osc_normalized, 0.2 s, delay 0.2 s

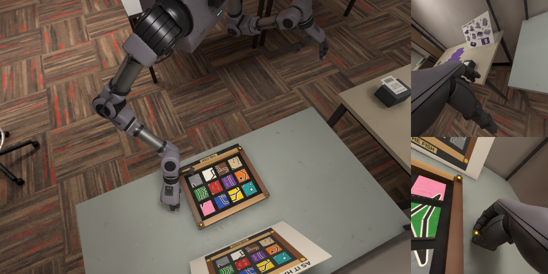R 177 -504 20, 0 0 -100, 40 -92 0, 11, tips 14 33 124, 22 60 126, 5 59 125, -12 41 61, -27 39 55. L 410 340 276, 0 0 -100, -98 -18 0, 96, tips 15 12 123, 26 -105 124, 5 -106 125, -16 -106 122, -40 -102 103. Base. Camera 447 -632 1031, -28 41 -87, 87 50 -5

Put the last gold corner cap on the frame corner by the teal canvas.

[0.095, 0.061, 0.152, -0.001, -0.001, 0.060, 1.00, 0.000, 0.000, 0.000, 0.000, 0.000, 0.000, 0.000, 0.000, 0.000, 0.000, 0.000, 0.000, -0.001, 0.000, -0.006, 0.000, 0.000, 0.000, 0.000, 0.000, 0.000, -1.00, 0.000, 0.000, 0.000, 0.000, 0.000, 0.000, 0.000, 0.000, 0.000, 0.000, 0.000, 0.000, 0.000, 0.000, 0.000, 0.000, 0.000, 0.000]
